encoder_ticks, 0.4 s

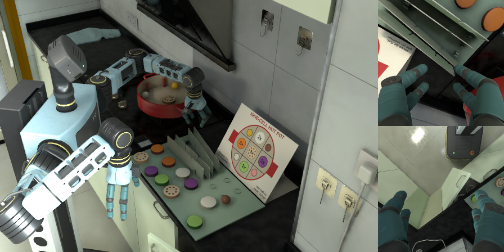R joints 146 74 -109 121 -58 112 141, 329 -291 338, 0 0 -100, 0 100 0, 112, tips 19 -66 131, 19 66 131, -19 66 131, -19 -66 131. L joints 88 80 -83 114 83 -96 17, 427 384 157, 5 13 -99, -96 28 -1, 44, tips 19 30 131, 19 -30 131, -19 -30 131, -19 30 131. Torso joints 685. Base. Camera 665 -1137 1213, -14 80 -58, 98 17 0
3713,2888,809,3426,1392,3321,3653,112,19,-66,131,19,66,131,-19,66,131,-19,-66,131,3046,2953,1102,3342,2997,952,2242,44,19,30,131,19,-30,131,-19,-30,131,-19,30,131,685,0,0,2048

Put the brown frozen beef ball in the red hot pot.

3714,2889,809,3426,1393,3321,3653,112,19,-66,131,19,66,131,-19,66,131,-19,-66,131,3041,2712,1063,3257,2948,966,2334,45,19,30,131,19,-31,131,-19,-31,131,-19,31,131,685,0,0,2048
